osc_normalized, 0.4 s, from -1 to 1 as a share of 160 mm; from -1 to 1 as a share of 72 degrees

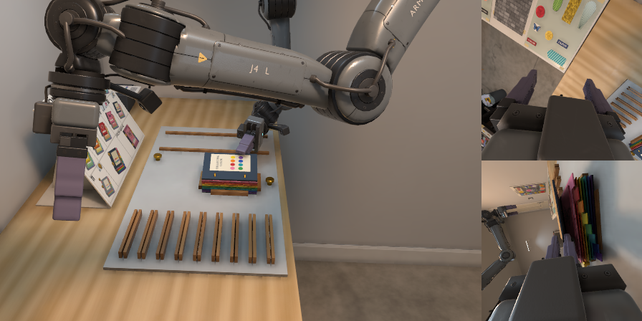R 145 -238 897, 71 67 -20, -9 -19 -98, 12. L 635 266 1177, 25 28 -93, -12 -94 -31, 94. Base. Camera 657 779 1496, -39 -78 -48, -90 43 4

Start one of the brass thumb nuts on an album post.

[-0.005, -0.127, 0.131, -0.078, 0.006, 0.197, 0.75, 0.000, 0.000, 0.000, 0.000, 0.000, 0.000, -1.00, 0.000, 0.000, 0.000]
